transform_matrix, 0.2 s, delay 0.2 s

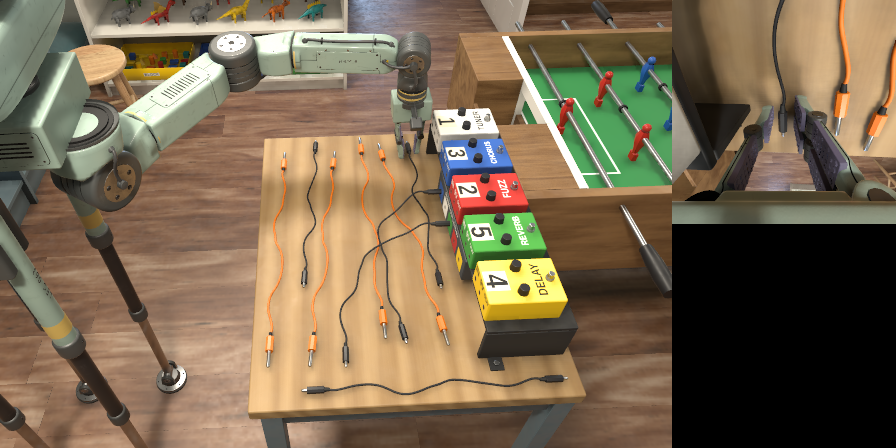R 831 255 20, 6 5 -100, -100 3 -5, 25. Base. Camera 583 -745 843, 5 68 -73, 100 -8 0
matrix: -0.030 -0.998 0.056 0.831 -0.998 0.033 0.049 0.255 -0.051 -0.055 -0.997 0.020; gripper: 0.025
base: 0.000 0.000 0.000

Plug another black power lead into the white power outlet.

matrix: -0.022 -0.998 0.056 0.831 -0.998 0.025 0.050 0.255 -0.052 -0.055 -0.997 0.020; gripper: 0.000
